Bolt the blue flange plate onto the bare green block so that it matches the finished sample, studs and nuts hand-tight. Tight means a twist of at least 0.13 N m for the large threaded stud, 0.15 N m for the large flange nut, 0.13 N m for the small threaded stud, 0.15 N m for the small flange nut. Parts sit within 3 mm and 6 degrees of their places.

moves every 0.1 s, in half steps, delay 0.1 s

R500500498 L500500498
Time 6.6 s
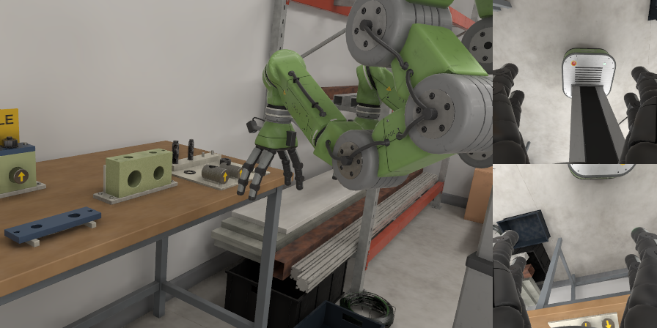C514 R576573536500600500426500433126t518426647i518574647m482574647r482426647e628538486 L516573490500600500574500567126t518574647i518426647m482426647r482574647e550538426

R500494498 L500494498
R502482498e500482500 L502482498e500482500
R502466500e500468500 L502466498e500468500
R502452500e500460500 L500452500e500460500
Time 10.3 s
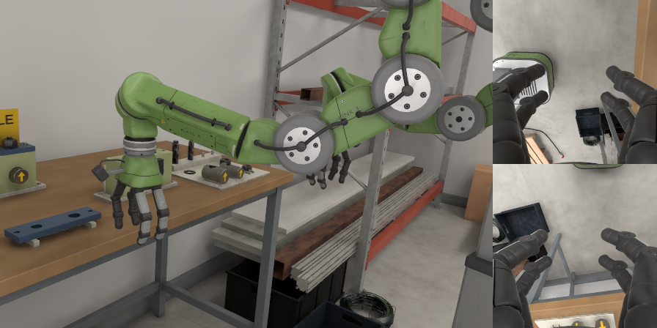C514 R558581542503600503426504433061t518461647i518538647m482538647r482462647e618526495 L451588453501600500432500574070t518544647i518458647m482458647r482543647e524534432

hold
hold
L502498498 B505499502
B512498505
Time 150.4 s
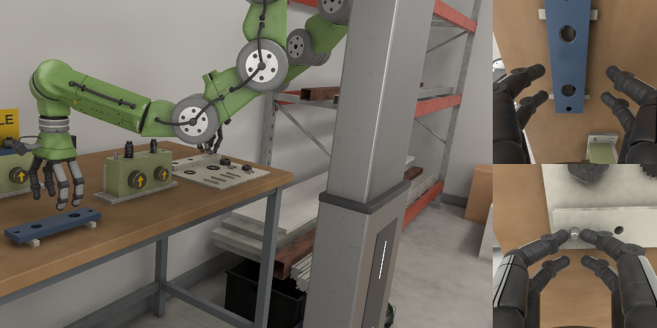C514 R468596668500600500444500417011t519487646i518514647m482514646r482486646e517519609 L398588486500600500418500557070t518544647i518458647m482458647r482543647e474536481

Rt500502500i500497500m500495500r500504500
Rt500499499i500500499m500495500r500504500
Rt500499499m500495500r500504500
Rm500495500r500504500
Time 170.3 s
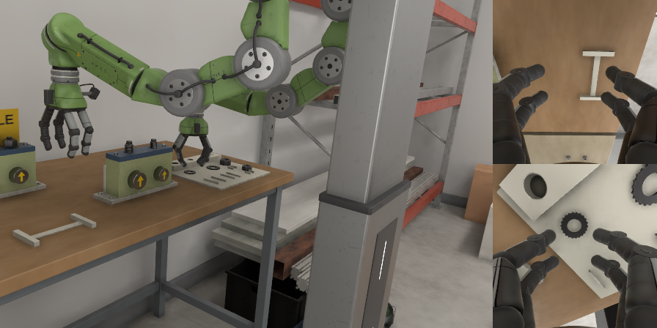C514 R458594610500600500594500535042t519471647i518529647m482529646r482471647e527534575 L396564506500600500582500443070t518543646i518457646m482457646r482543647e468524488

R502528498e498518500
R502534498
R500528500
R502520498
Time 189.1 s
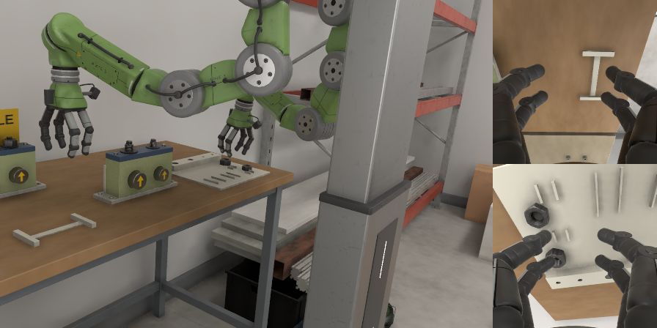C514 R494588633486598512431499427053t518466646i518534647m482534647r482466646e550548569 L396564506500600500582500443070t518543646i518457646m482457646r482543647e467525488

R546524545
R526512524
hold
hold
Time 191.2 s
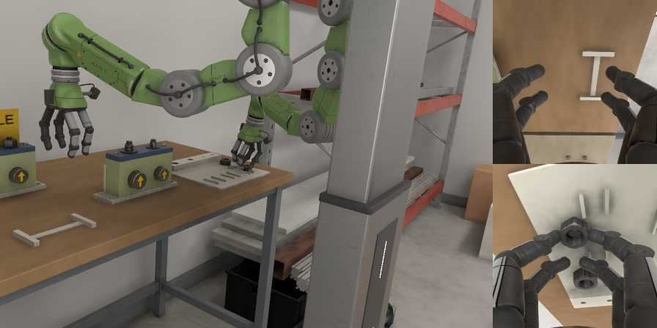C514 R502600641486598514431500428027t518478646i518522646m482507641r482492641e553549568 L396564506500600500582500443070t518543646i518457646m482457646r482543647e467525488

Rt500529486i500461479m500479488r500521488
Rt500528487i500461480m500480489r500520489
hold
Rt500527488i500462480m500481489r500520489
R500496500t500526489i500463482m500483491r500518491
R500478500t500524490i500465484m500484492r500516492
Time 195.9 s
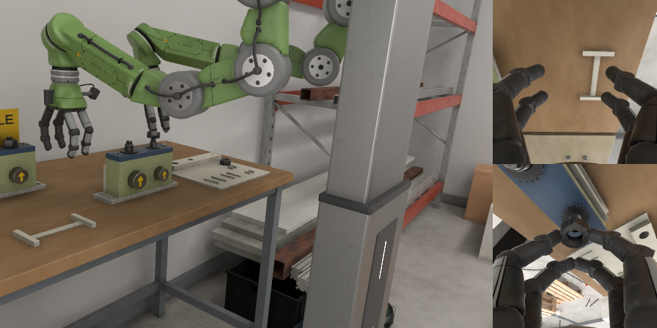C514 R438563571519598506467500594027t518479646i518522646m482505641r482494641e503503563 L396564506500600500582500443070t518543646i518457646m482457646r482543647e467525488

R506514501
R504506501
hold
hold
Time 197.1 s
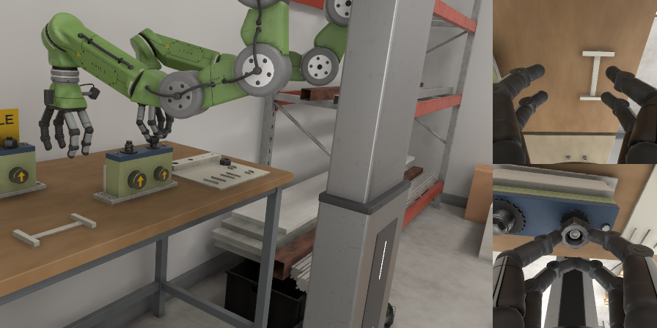C514 R437566568516598489555501584027t518479646i518522646m482505641r482494641e504511566 L396564506500600500582500443070t518543646i518457646m482457646r482543647e467525488

R491500492500618500500
R491500496500616500500
R490498500498616500500
R489500502498616500500
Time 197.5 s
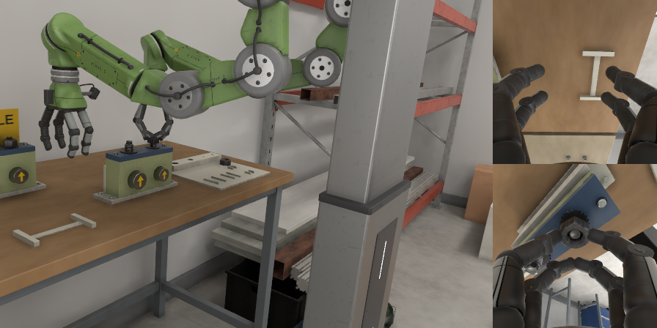C514 R434566566502598481599500514027t519479646i518522646m482505641r482494641e508521567 L396564506500600500582500443070t518543646i518457646m482457646r482543647e467525488

R491500504500618500500
R492500507500618500500
R494500509500616500500
R496500511498616498500
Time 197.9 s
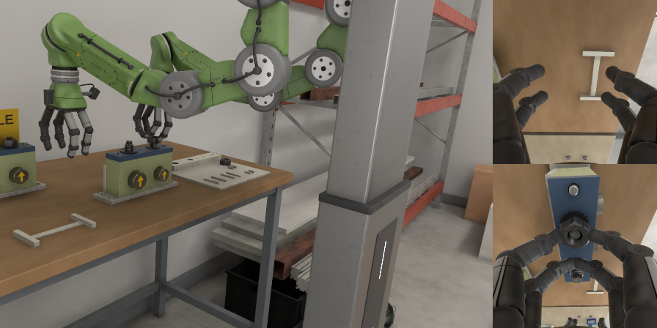C514 R431566567487598485575500434027t519479646i518522646m482505641r482494641e512530566 L396564506500600500582500443070t518543646i518457646m482457646r482543647e467525488

R497500512498616500500
R501498513500616500500
R503500513500616500500
R505500513500618500500
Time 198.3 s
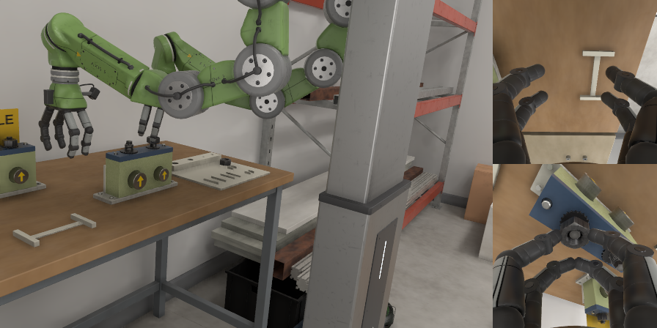C514 R430566570480598500500500400027t519479646i518522646m482505641r482494641e514533564 L396564506500600500582500443070t518543646i518457646m482457646r482543647e467525488

R510498512500618498500
R512498511500618498500
R512500509500616500500
R515500507500616500500
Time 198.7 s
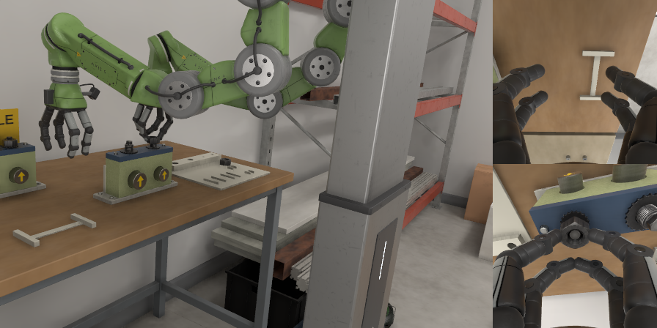C514 R431566573488598515424500435027t519479646i518522646m482505641r482494641e511533561 L396564506500600500582500443070t518543646i518457646m482457646r482543647e467525488

R518498504500616500500
R516498501500616500500
R515500497500616500500
R515500495500612500500
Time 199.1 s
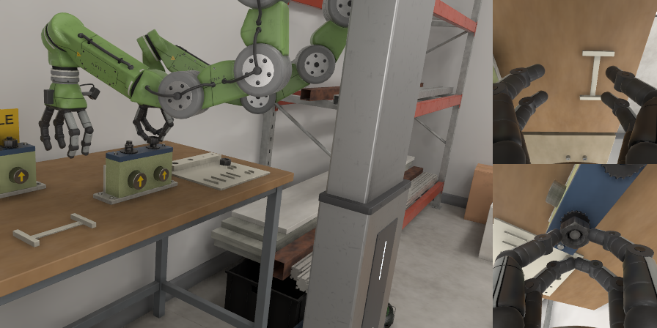C514 R434566574503598519401500515027t519479646i518522646m482505641r482494641e506529561 L396564506500600500582500443070t518543646i518457646m482457646r482543647e467525488

R513498497500596500500
R511498496500576500500
R507498497500542500500
R504498501500514500500
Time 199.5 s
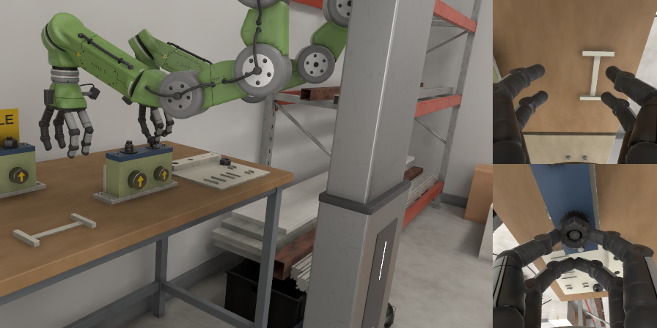C514 R437566572515598512435500576027t519479646i518522646m482505641r482494641e503522562 L396564506500600500582500443070t518543646i518457646m482457646r482543647e467525488

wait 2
Rt500516494i500476491m500491495r500509495
Rt500506499i500491498m500497499r500503499
Rt500499500i500501500m500501500r500499500
Rt500499500i500501500m500501500r500499500
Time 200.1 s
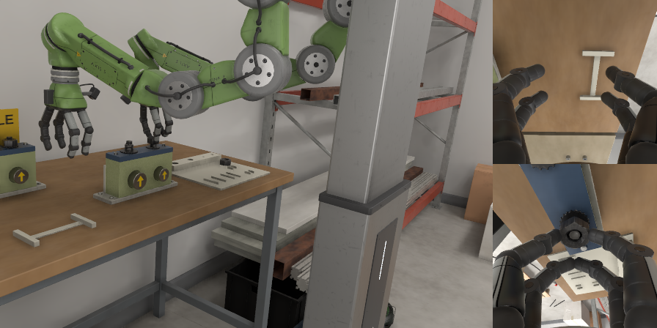C514 R437566572516598512439501580028t519478647i518522647m482505642r482493642e503522562 L396564506500600500582500443070t518543646i518457646m482457646r482543647e467525488

R504500501t500499500i500502500m500502500r500499500
R504500501500498500500t500499500i500502500m500502500r500498500
R504500501500496500500t500495499i500505499m500508501r500492501
R502498500500490502500t500491499i500507499m500517503r500484503
R502498502498474502500t500494500i500504500m500518504r500484504
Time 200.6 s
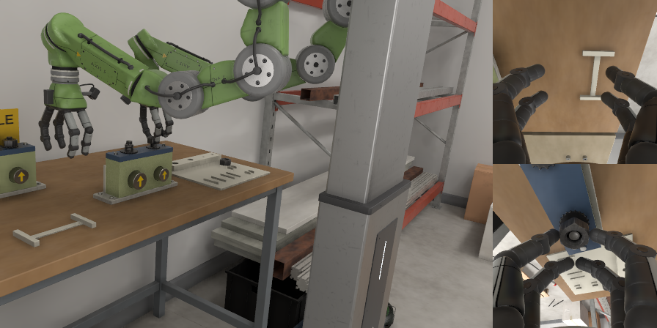C514 R437567573516598512438501579035t519475647i518525647m482509642r482490642e503522562 L396564506500600500582500443070t518543646i518457646m482457646r482543647e467525488

R499498504498452502500t500499500m500514503r500487503
R497498505498422502500
R492500507498398502500m500504501r500496501
R491498506497388503500
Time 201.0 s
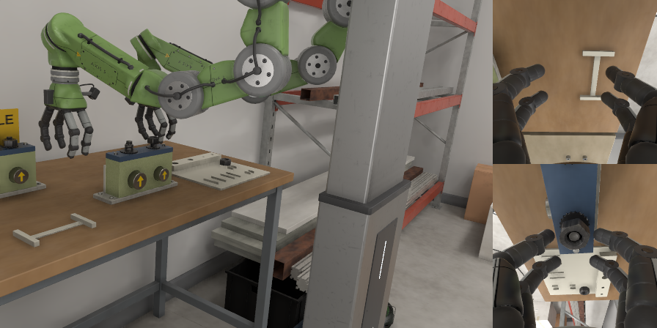C514 R436567573510598515415501552044t519470646i518530647m482527646r482473646e505524561 L396564506500600500582500443070t518543646i518457646m482457646r482543647e467525488

R489498502496388501500e524506503 Le498502502
R490500500496388499500r500499500e520500504 Le498504502
R490500498496386499500
R491500494496386499500
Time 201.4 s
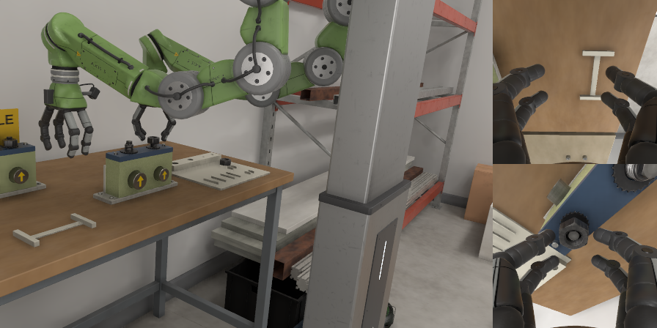C514 R433567574497599515404501472043t519470646i518529647m482529646r482471647e509525562 L396564506500600500582500443070t518543646i518457646m482457646r482543647e467525488

R492498490496386499500
R494498489498386500500
R497498487498386498500
R501500488499388496500
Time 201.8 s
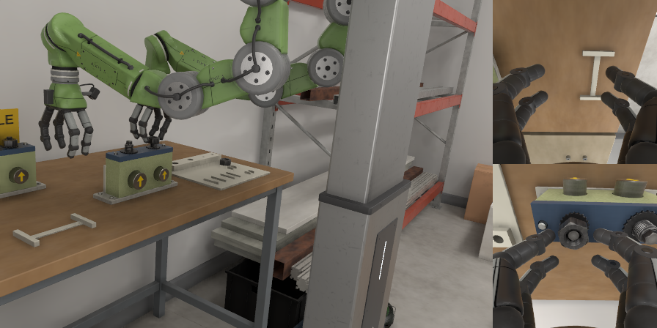C514 R430567572489599505457500410043t519470646i518529647m482529646r482471647e512525563 L396564506500600500582500443070t518543646i518457646m482457646r482543647e467526488

R503498486498386498500
R505498485500384498500
R509500486502386498500
R513498488502386498500
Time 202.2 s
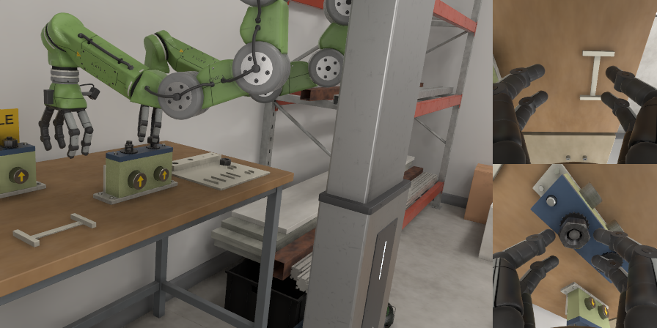C514 R430567568491599496538500408043t519470646i518529647m482529646r482471647e511522564 L396564506500600500582500443070t518543646i518457646m482457646r482543647e467526488

R514498491502386498500
R516498493502386498500
R517500496504386499500
R519500498504386501500
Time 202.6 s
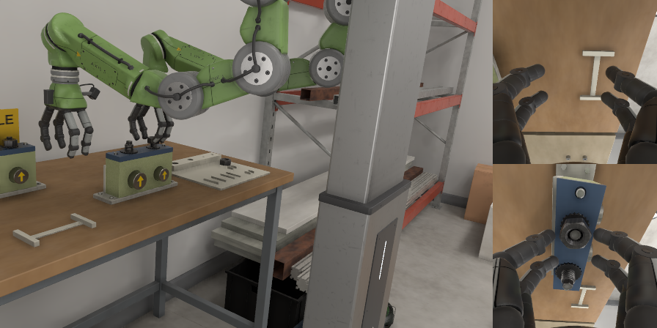C514 R432567566498600493594500467043t519470646i518529647m482529646r482471647e510518564 L396564506500600500582500443070t518543646i518457646m482457646r482543647e467526488

R520498502504386501500
R519498506503386503500
R517498508503384503500
R516500512503386503500
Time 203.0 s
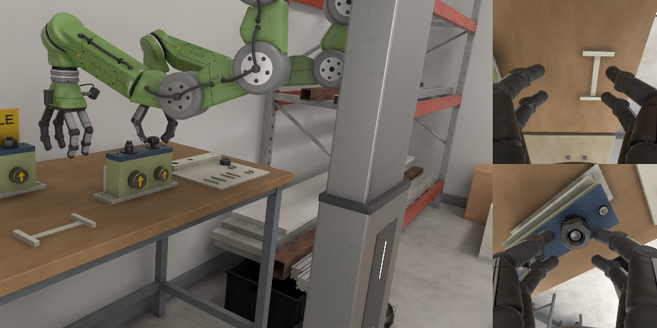C514 R436567566502600496587500549043t519470646i518529647m482529646r482471647e511514563 L396564506500600500582500443070t518543646i518457646m482457646r482543647e467526488

R513500515502386502500
R509500516501386504500
R507498516501390504500
R505498513501404504500
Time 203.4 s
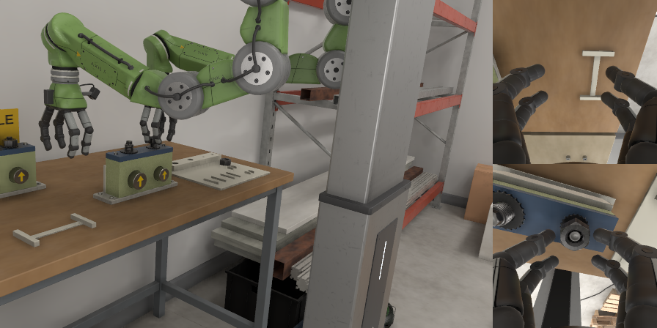C514 R438567569502600499522501598043t519470646i518529647m482529646r482471647e514511563 L396564506500600500582500443070t518543646i518457646m482457646r482543647e467526488

R502500511500426502500
R503500507500458502500
R501498504500484502500
R502498500500498500500
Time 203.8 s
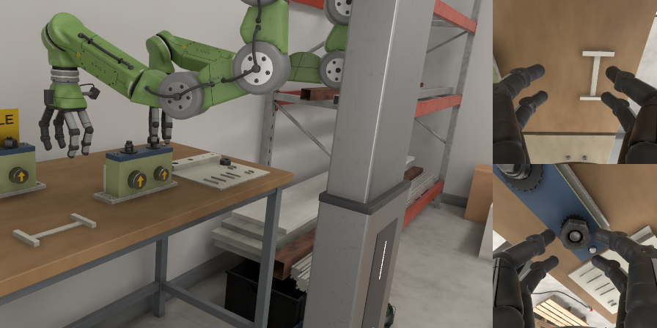C514 R438567571500600500468500595043t519470646i518529647m482529646r482471647e515509564 L396564506500600500582500443070t518543646i518457646m482457646r482543647e467526488

R502498500
hold
hold
hold
R504498501500504500500t500505500i500495500m500495500r500506500
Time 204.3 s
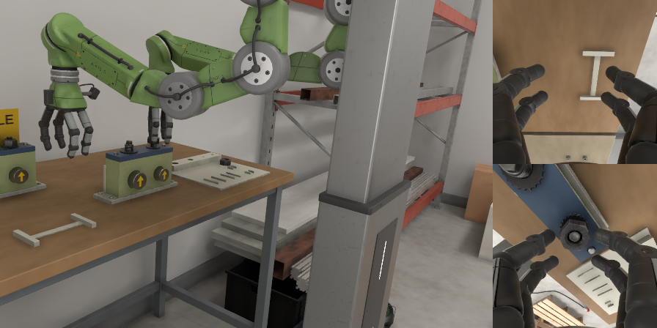C514 R438567571500600500467500594043t519470646i518529647m482529646r482471647e515509564 L396564506500600500582500443070t518543646i518457646m482457646r482543647e467526488

R504498499500510500500t500511500i500489500m500490500r500511500
R505500495500526500500t500503500i500494499m500494499r500506499
R506500493500548500500t500511496i500482494m500482494r500517494
R504500489500578500500t500521491i500469486m500471487r500528487
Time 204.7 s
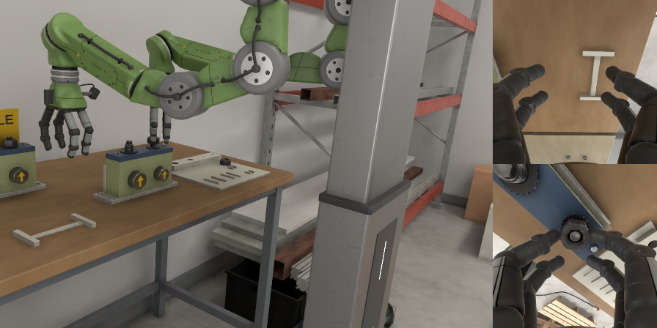C514 R438567571500600500481500598033t519475647i518524647m482521646r482479646e515509564 L396564506500600500582500443070t518543646i518457646m482457646r482543647e467526488

R501500486500600500500t500527488i500462481m500467483r500533483
R497498483500612500500m500479489r500521489
R495498485500616500500t500529487i500461480m500480489r500520489
R492498488500616500500
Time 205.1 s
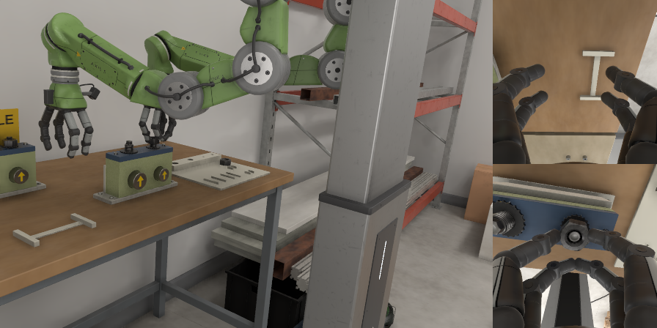C514 R438568568500600500552500586028t519478645i518522646m482505640r482495640e514513563 L396564506500600500582500443070t518543646i518457646m482457646r482543647e467526488

R490498490500614500500t499528488
R489498494500614500500t499527489i500462481m500481490r500519490
R487498495500614500500t500526489i500463482m500482490r500518490
R486498499500614500500t500525490i500464483m500483491r500517491
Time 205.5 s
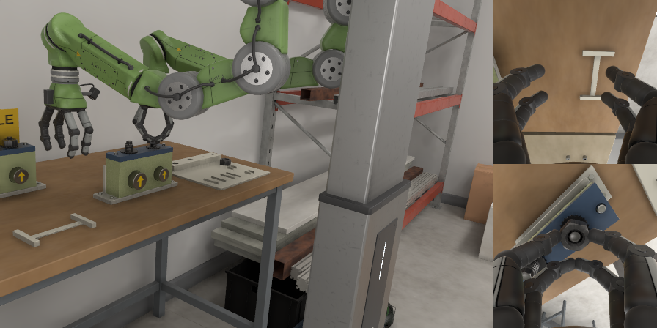C514 R435568566500600499598500518028t518478646i518522646m482505641r482495641e511516562 L396564506500600500582500443070t518543646i518457646m482457646r482543647e467526488

R487498503502614500500t500523490i500466484m500485492r500515492
R489498506502614500500t500522491i500467485m500486493r500514493 Le500492500
R490498510500616502500i500468486m500487493r500513493
R493498513500616502500t500521492i500469487m500488494r500513494
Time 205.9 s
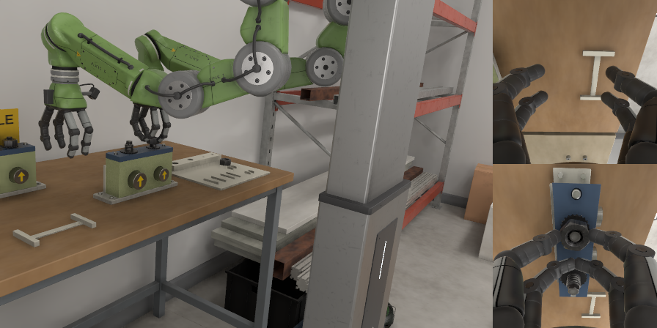C514 R431568566500600500579500439028t518478646i518522646m482505641r482494641e508518562 L396564506500600500582500443070t518543646i518457646m482457646r482543647e467525488

R495498515500614500500r500512494
R497498516500614500500t500520492i500470487m500489494
R500500518500616500500r500511494
R504500517500616500500t500519493i500471488m500490495r500511495
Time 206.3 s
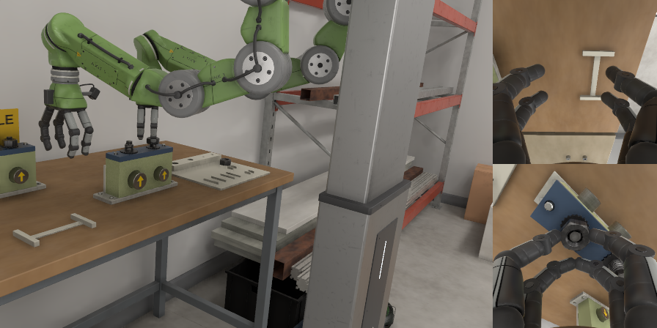C514 R430568570500600500507500400029t519478646i518522646m482505641r482494641e505521564 L396564506500600500582500443070t518543646i518457646m482457646r482543647e468525488

R508498518500614500500
R511498517500614500500r500510495
R514500513500614500500
R516500512500614500500
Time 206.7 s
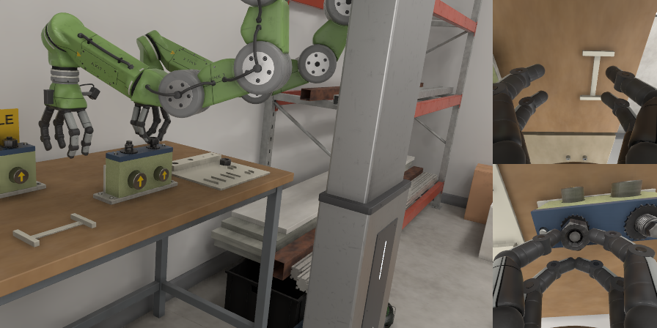C514 R431568573500600500430500429029t519478646i518522646m482505641r482494641e505524565 L396564506500600500582500443070t518543646i518457646m482457646r482543647e468525488

R519498508500614500500i500472489m500491495
R520500504500614500500
R518500500500614500500
R519500498500614500500t500519493i500473489r500509495
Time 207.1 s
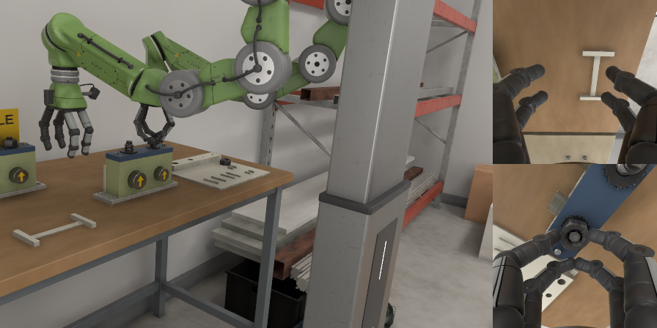C514 R434568574500600500400500505029t519478646i518522646m482505641r482494641e507528566 L396564506500600500582500443070t518543646i518457646m482457646r482543647e468525488

R517500496500612500500
R516500493498596500500m500491496r500509496
R512500492498574500500
R507500495500542500500
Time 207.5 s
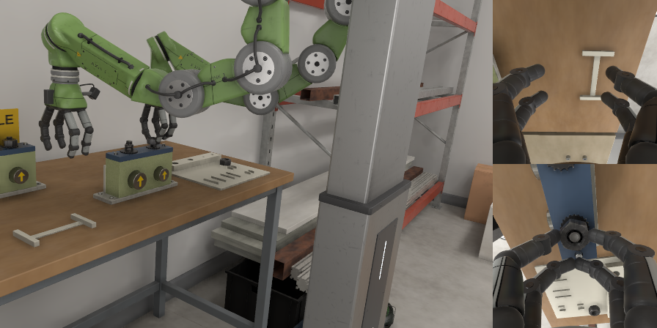C514 R437568573500600499430500572029t519478646i518522646m482505641r482494641e510531565 L396564506500600500582500443070t518543646i518457646m482457646r482543647e468525488

R504498499
R504498501500502498500
hold
Rt500518493i499474490m500492496
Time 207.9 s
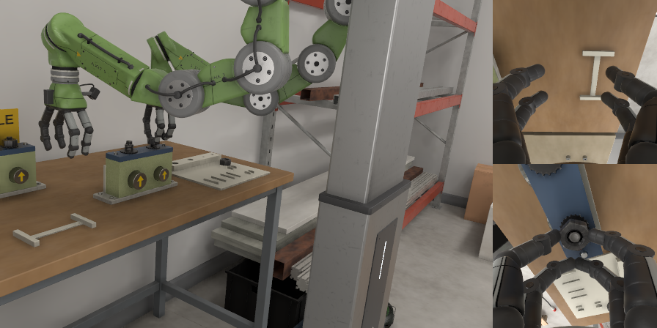C514 R437568572501600500440501580029t519478646i518522646m482506641r482494641e510532565 L396564506500600500582500443070t518543646i518457646m482457646r482543647e468525488

Rt500514495i500480493m500494497r500506497
R504500501500496502500t500505499i500493498m500498499r500502499
R503500503500490502500t500499500i500501500m500501500r500499500
R501500504500474500500t500499500i500501500m500501500r500499500
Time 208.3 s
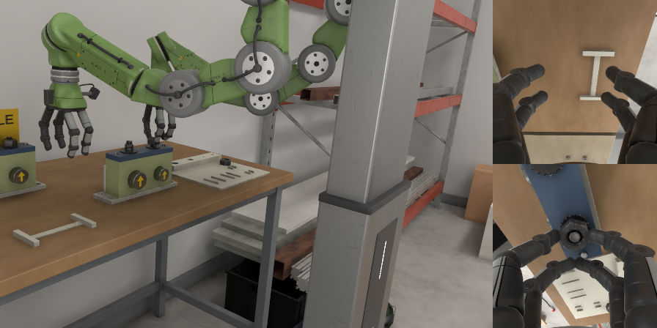C514 R437568573500600499438500579030t519477646i518523646m482506642r482493642e510532565 L396564506500600500582500443070t518543646i518457646m482457646r482543647e468525488

R497498505500452500500t500498500i500501500m500502500r500498500
R492498507500422500500t500498500i500502500m500502500r500498500
R490498508500398500500t500494500i500505500m500508501r500492501
R489498506500388502500i500506500m500517503r500484503
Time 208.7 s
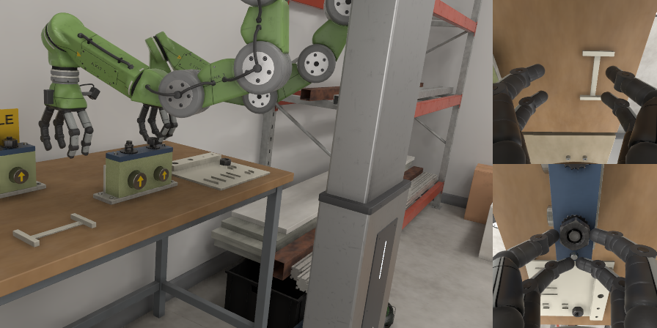C514 R436568574501600500411501545035t519474646i518525646m482509642r482491642e509530565 L396564506500600500582500443070t518543646i518457646m482457646r482543647e468525488

R485498503500386502500t500497500i500503500m500517504r500483504
R486498499502386502500m500513503r500487503
R487496495502386502500m500507502r500493502
R490498492500386500500m500504501r500496501
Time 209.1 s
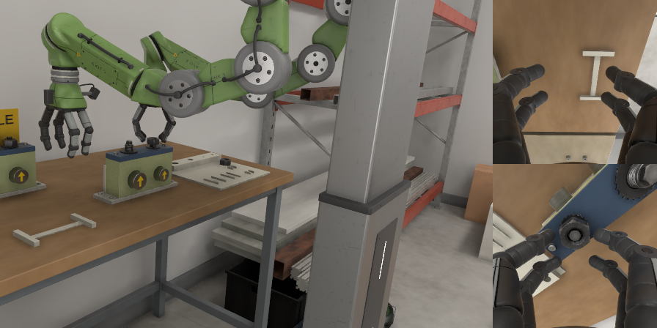C514 R432568574500600500407500464043t519470646i518529647m482526646r482474646e507527566 L396564506500600500582500443070t518543646i518457646m482457646r482543647e468525488

R490498490500386500500
R495498487500386500500
R497498485500386502500
R501498484500384502500
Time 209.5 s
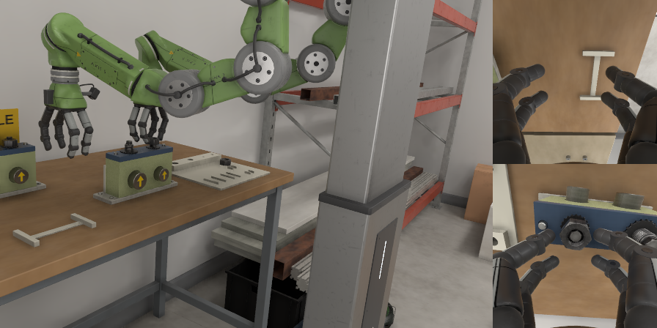C514 R430568571500600500465500406043t519470646i518529647m482529646r482471646e505524565 L396564506500600500582500443070t518543646i518457646m482457646r482543647e468525488

R504498482500384500500
R508498483500386500500
R509498486500386502500
R513498486500386502500
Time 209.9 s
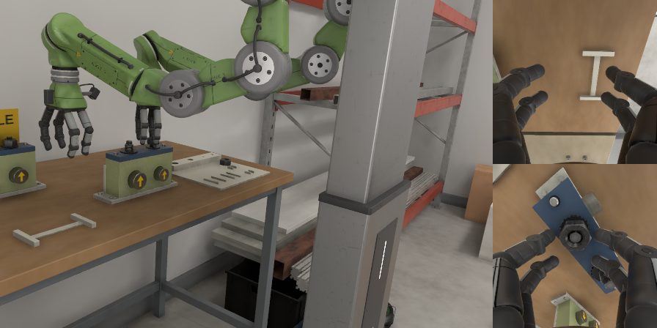C514 R430568568500600500548500412043t519470646i518529647m482529646r482471646e505521563 L396564506500600500582500443070t518543646i518457646m482457646r482543647e468525488

R517500489500386500500
R518500494500386500500
R519498496500386500500
R521498498500386502500
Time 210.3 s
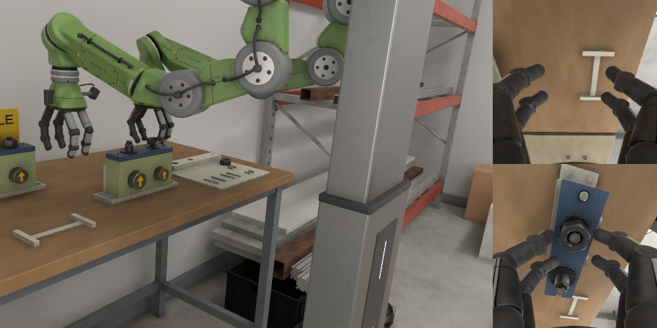C514 R433568566500600499597500477043t519470646i518529647m482529646r482471646e508520562 L396564506500600500582500443070t518543646i518457646m482457646r482543647e468525488

R520498502500386502500
R519498506500386500500
R518498510500386500500
R516500514500386500500
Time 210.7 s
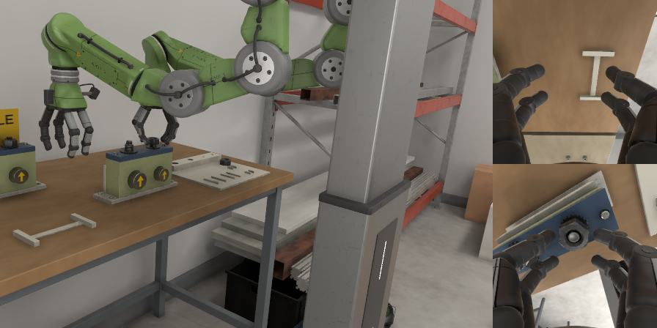C514 R436568566500600499582500557043t519470646i518529647m482529646r482471646e512518562 L396564506500600500582500443070t518543646i518457646m482457646r482543647e468525488

R513500515502386500500
R509498516500386500500e507474506 Le498502502
R506498518500388500500
R503498515500404502500
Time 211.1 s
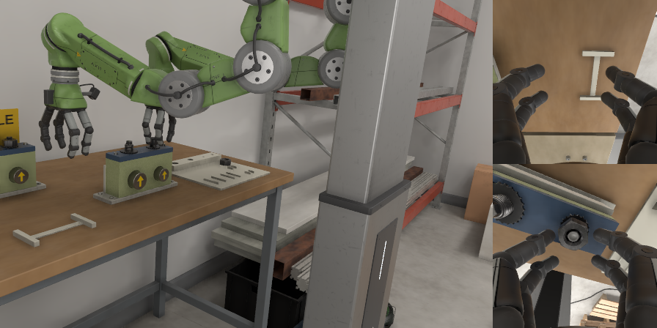C514 R438568570500600500512500599043t519470646i518529647m482529646r482471646e515514563 L396564506500600500582500443070t518543646i518457646m482457646r482543647e467525488

R502500511500426500500
R501498506500458500500
hold
hold
